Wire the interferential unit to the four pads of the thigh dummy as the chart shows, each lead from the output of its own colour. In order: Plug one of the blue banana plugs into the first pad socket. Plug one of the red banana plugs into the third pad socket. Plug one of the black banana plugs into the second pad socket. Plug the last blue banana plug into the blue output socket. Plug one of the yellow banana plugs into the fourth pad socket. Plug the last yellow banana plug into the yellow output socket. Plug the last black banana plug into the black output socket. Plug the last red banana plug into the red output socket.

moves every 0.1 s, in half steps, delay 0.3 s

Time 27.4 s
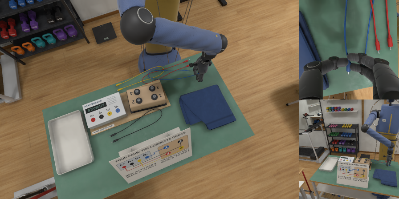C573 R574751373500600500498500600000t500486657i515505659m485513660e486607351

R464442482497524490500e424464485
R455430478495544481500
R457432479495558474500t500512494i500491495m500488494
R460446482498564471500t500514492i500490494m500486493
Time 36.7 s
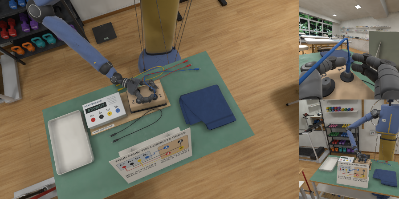C573 R499724327591501458458494409021t500477659i515521660m485521660e355654424

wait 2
R493490506
R483482511
R474466516
R475446520
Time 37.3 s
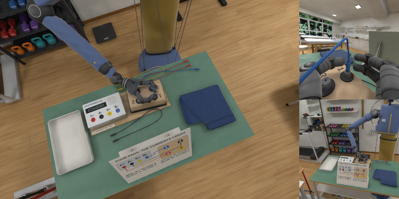C573 R498723328591501458458494410021t500478658i515521660m485521660e355654424

R490414520497500501500e464446514
R511388517493500506500e463434507
R528382517484498519500
R539392522474496533500
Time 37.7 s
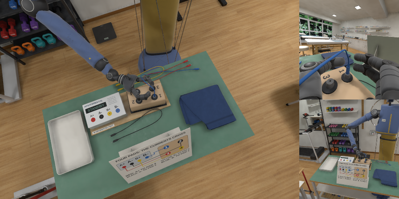C573 R494709331590501457457493410021t500478658i515521660m485521660e348646428

R542410523465492544500
R546428525460488553500
R547446527459484555500t500499500e496442471
R551454529460480553500e507448460
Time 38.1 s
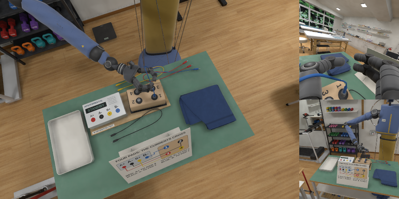C573 R502689335589516458466464413021t500478658i515521660m485521660e342631428

R557464531462476552500e518458449
R562470533464474553500e526466439
R568480540465470551500e540468425
R571486543468464550500
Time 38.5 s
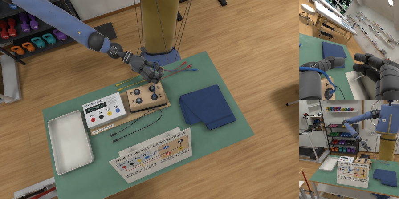C573 R511682340586535462493435425022t500477658i515521660m485521660e344621419

R573490548468460548500
R575492549469458546500t500501500
R574492553471456542500e585460398
R573492554471454540500e595448395
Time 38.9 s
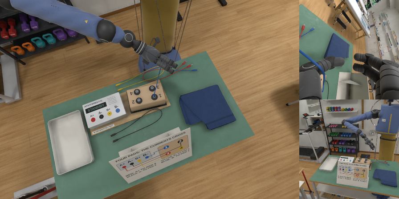C573 R526680349578555471535422448022t500477659i515521660m485521660e355616401

R571494556470452538500e606442400
R571496556470450538500e616444402
R567500559473450537500e622444408
R565504558473448535500
